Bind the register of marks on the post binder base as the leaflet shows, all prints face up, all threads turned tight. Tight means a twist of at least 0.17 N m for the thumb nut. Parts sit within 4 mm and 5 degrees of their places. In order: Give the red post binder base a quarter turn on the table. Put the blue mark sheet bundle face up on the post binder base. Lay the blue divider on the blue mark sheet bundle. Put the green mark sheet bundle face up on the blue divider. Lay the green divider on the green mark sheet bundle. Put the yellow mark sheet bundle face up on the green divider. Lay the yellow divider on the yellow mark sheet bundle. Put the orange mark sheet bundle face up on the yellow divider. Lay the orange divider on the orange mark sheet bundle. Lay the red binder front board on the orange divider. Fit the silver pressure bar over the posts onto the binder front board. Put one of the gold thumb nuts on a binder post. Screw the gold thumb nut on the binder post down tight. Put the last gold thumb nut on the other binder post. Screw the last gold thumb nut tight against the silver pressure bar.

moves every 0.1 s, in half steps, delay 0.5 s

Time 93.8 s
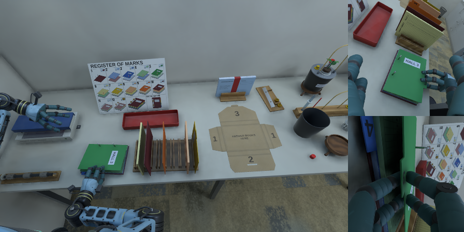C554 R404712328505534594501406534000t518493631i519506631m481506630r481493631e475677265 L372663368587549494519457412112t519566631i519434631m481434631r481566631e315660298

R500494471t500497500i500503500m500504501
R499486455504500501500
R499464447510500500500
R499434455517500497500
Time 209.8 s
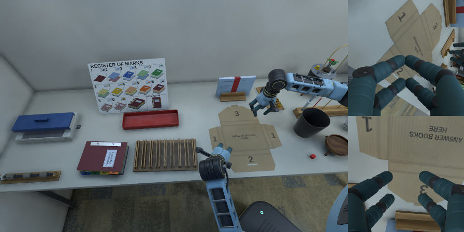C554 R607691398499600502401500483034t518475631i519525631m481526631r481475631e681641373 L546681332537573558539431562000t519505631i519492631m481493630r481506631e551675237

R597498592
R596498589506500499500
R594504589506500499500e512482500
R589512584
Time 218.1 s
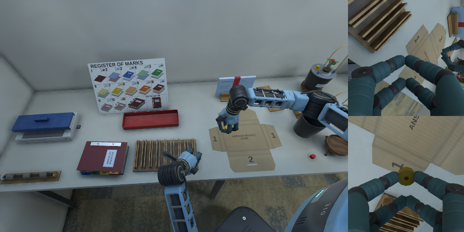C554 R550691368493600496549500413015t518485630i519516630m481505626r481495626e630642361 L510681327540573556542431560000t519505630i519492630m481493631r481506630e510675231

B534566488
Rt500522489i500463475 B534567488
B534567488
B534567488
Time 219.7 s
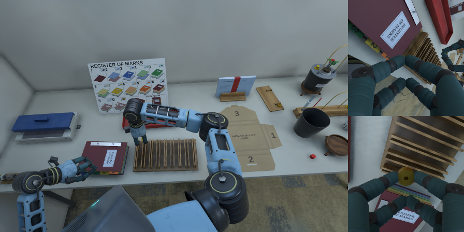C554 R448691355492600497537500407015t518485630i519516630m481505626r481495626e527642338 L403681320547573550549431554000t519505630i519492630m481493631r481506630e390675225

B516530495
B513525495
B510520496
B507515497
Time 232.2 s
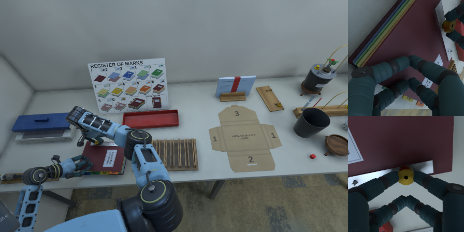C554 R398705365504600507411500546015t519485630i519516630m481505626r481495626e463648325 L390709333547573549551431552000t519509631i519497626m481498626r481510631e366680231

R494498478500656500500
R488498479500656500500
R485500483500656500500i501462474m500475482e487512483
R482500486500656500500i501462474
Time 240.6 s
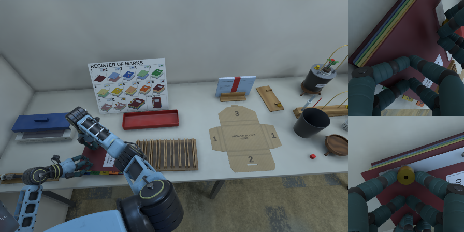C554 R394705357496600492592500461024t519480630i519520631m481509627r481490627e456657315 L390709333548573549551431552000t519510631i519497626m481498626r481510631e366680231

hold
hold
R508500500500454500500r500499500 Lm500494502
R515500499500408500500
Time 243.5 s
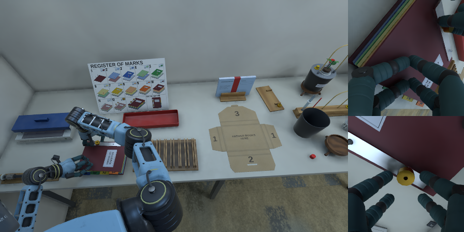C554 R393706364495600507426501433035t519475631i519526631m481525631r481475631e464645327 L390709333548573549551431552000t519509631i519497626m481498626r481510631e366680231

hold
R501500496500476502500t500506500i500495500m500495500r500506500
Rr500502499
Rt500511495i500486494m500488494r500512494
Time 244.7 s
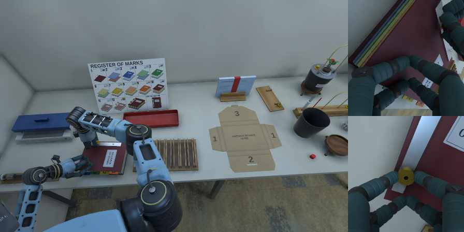C554 R391706360492600499523501403016t518484631i519517631m481506627r481495627e465643328 L390709333548573549551431552000t519509631i519497626m481498626r481510631e366680231

R518498510500652500500
R519498506500652500500
R520498502500650500500
R521500498500650500500
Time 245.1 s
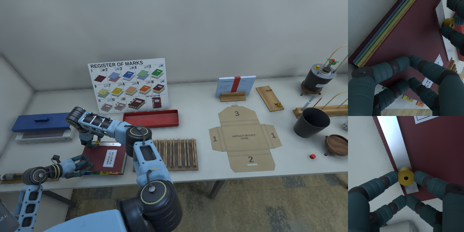C554 R392706363493600505448500415016t518484631i519517631m481506627r481495627e464645328 L390709333548573549551431552000t519509631i519497626m481498626r481510631e366680231

R520500494500652500500
R519498490500652500500
R515498485500652500500e491508492
R512500482500650500500
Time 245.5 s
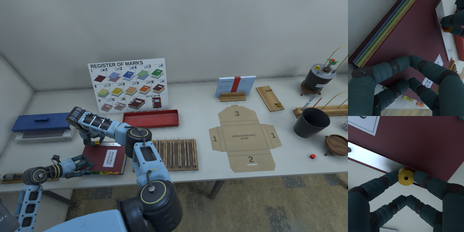C554 R395706365499600508402500483016t518484631i519517631m481506627r481495627e464646327 L390709333548573549551431552000t519509631i519497626m481498626r481510631e366680231

R510498480500652500500
R504498478500652500500
R501500478500652500500
R496500479498650500500
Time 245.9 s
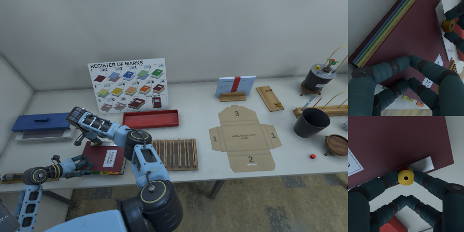C554 R398706364505600506422500562016t518484631i519517631m481506627r481495627e463649325 L390709333548573549551431552000t519509631i519497626m481498626r481510631e366680231

R492500480498650500500
R487498483500650500500
R485498485500650498500e489514483
R482500488500650498500e489512485
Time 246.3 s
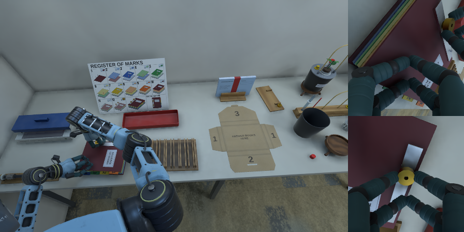C554 R400706361508600500495500600016t518484631i519517631m481506627r481495627e462651323 L390709333548573549551431552000t519509631i519497626m481498626r481510631e366680231

R481500492500650500500t500514494i500479491m500489494r500511494e487512483
R480500498500650500500t500505498i500493497m500496498r500504498e486512481
R480500500500642500500t500499500i500501500m500501500r500499500e486512481
R485500501500604500500t500497500i500503500m500503500r500497500
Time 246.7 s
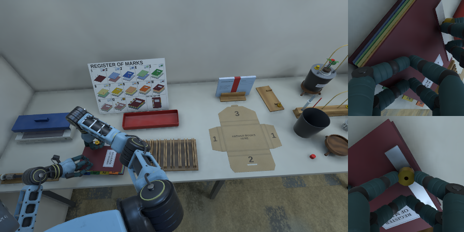C554 R398706358505600494571501570016t518484631i519517631m481506627r481495627e460654320 L390709333548573549551431552000t519509631i519497626m481498626r481510631e366680231

Rt500495500i500505500m500505500r500495500
R498500502500524500500t500491500i500509500m500513502r500487502
R500500500i500508500m500514503r500485503
Rt500496500i500503500m500513503r500487503
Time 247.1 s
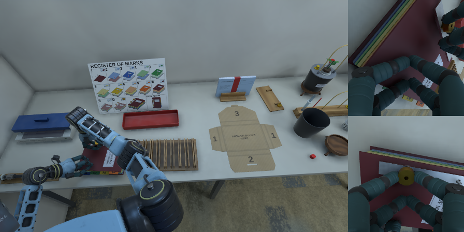C554 R395706357499600492600500494018t518484631i519518631m481506627r481494627e458656317 L390709333548573549551431552000t519510631i519497626m481498626r481510631e366680231

Rm500508502r500491502
hold
Rm500503501r500497501
R502500500
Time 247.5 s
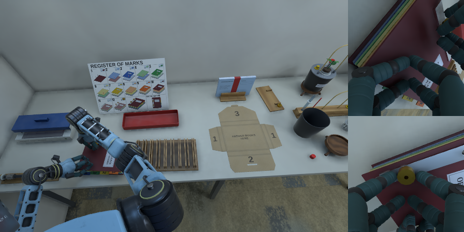C554 R393706357496600492591500459031t518477631i519524631m481514628r481487628e457657316 L390709333548573549551431552000t519510631i519497626m481498626r481510631e366680231

R504502503
Lm500494503
hold
hold
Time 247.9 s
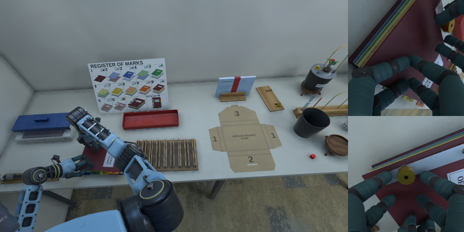C554 R393706357496600492591500459035t518474631i519526631m481525631r481475631e457657316 L390709333548573549551431552000t519510631i519497626m481498626r481510631e366680231

hold
hold
hold
hold
hold
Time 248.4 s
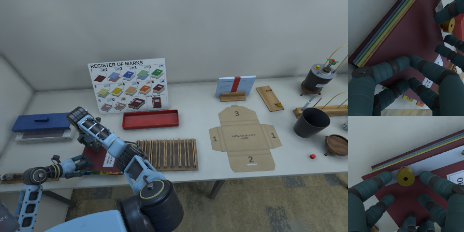C554 R394706357496600492591500459035t518474631i519526631m481525631r481475631e457657316 L390709333548573549551431552000t519510631i519497626m481498626r481510631e366680231

R509500498500452500500
R515500497500404500500
R521500498500368500500
R522500503500354500500
R521500506500350500500
R522500511500350500500
R520500514500350500500e514480523
R515500517498350500500
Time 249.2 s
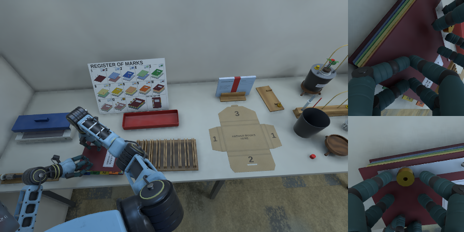C554 R396706357500600492600500498035t518474631i519526631m481525631r481475631e458656317 L390709333548573549551431552000t519510631i519497626m481498626r481510631e366680231

R510500520498348500500
R506500522498348500500
R501500523500348500500
R497500522500350500500
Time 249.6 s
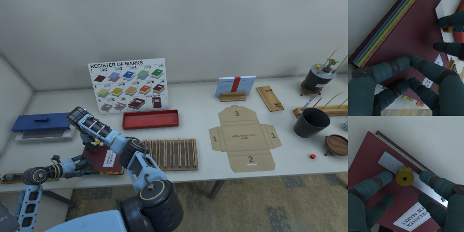C554 R399706358506600495568500573035t518474631i519526631m481525631r481475631e460654320 L390709333548573549551431552000t519510631i519497626m481498626r481510631e366680231

R492500521500350500500
R488498518500350500500
R485500513498348500500
R481500510500348500500e505482513
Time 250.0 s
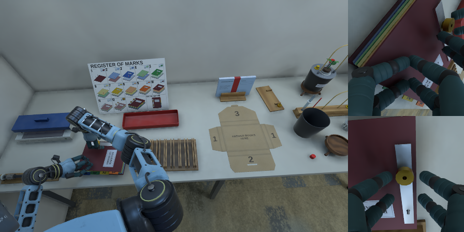C554 R400706362509600501490500599035t518474631i519526631m481525631r481475631e462650323 L390709333548573549551431552000t519510631i519497626m481498626r481510631e366680231

R480500506500348500500e505482513 Li500493503
R479500502500350500500
R478500497500350500500
R481500494500350500500
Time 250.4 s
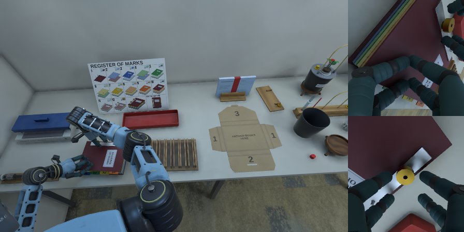C554 R398706365505600507419500558035t518474631i519526631m481525631r481475631e463648325 L390709333548573549551431552000t519510631i519497626m481498626r481510631e366680231

R482500488500348500500
R485498485500348500500
R488500481500348500500
R492500480500348500500
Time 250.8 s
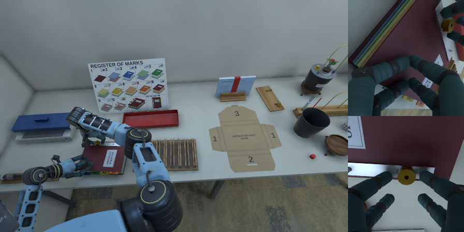C554 R395706366499600508403501477035t518474631i519526631m481525631r481475631e464646327 L390709333548573549551431552000t519510631i519497626m481498626r481510631e366680231

R496500479500348500500
R501500478500350500500
R506500479500350500500e501488506
R510500480500356500500t500506500i500494500m500494500r500506500e500486508
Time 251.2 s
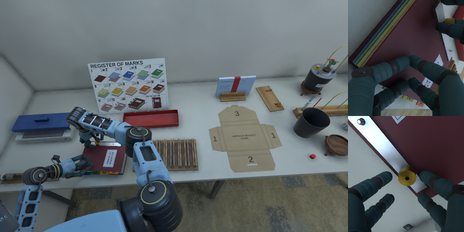C554 R392706363493600505453501412035t518474631i519526631m481525631r481475631e464645328 L390709333548573549551431552000t519510631i519497626m481498626r481510631e366680231

R509500488500396500500t500512500i500488500m500488500r500512500
R506500491498442500500
Rt500508497i500487496m500487496r500513496
Rt500517491i500473486m500474486r500526486
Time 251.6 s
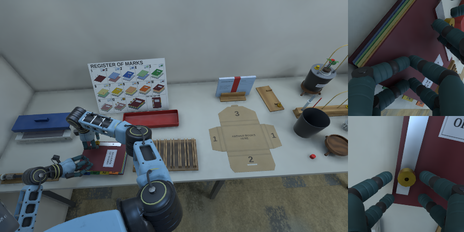C554 R391706360492600498535501406035t518474631i519526631m481525631r481475631e465643328 L390709333548573549551431552000t519510631i519497626m481498626r481510631e366680231

R500500500500498500500t500525486i500463477m500467478r500533478
R500498502500508500500t500524488i500466479m500475483r500525483
R497498505502548500500t500525487i500464476m500476483r500524483
R494498511502596500500t500525486i500462475m500475482r500525482
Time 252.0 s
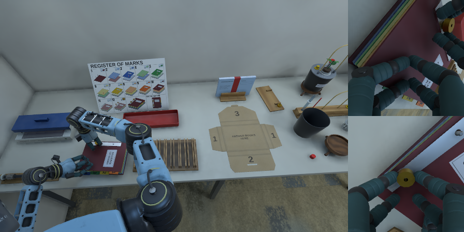C554 R393706358494600494573500431019t518483631i519518631m481514631r481486631e465642329 L390709333548573549551431552000t519510631i519497626m481498626r481510631e366680231

R492498517500634500500
R494498521500650500500m500474482
R499498522500656500500t501526486i500461473m500474481r500526481
R503498523502658500500
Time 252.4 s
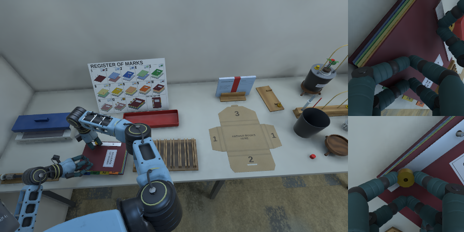C554 R392706358494600494569500427016t518484630i519516630m481505626r481495626e465642329 L390709333548573549551431552000t519510631i519497626m481498626r481510631e366680231

R508498522502658500500e496504497
R514498519500658500500
R517498516500658500500
R520498512500658500500
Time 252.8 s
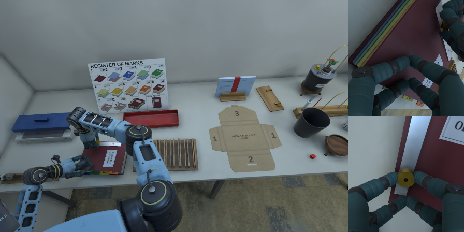C554 R391706361492600500498500400015t518484629i519516630m481505626r481495626e464644328 L390709333548573549551431552000t519510631i519497626m481498626r481510631e366680231

R523498509500658498500
R524498503500658498500
R525498499500658498500
R524498493500658500500
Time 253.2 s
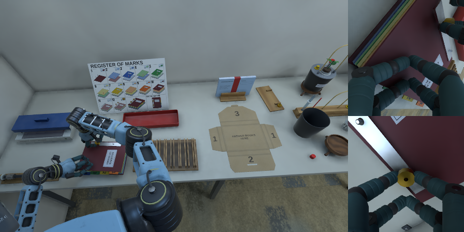C554 R393706364495600506421500439015t519485629i519516630m481505626r481495626e464645327 L390709333548573549551431552000t519510631i519497626m481498626r481510631e366680231

R521498488500658500500e493508492
R517498485500658500500
R514498482500658500500
R510498480498658500500
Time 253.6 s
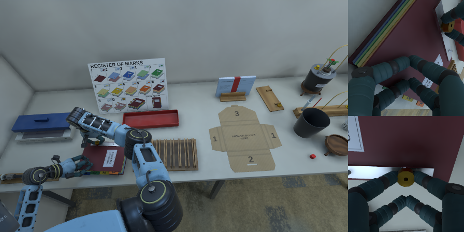C554 R396706365502600508403500522015t519484629i519516630m481505626r481495626e463647326 L390709333548573549551431552000t519510631i519497626m481498626r481510631e366680231

R504498478498658500500
R501498478498658500500
R494498478500658500500
R490498480500658500500e489514485
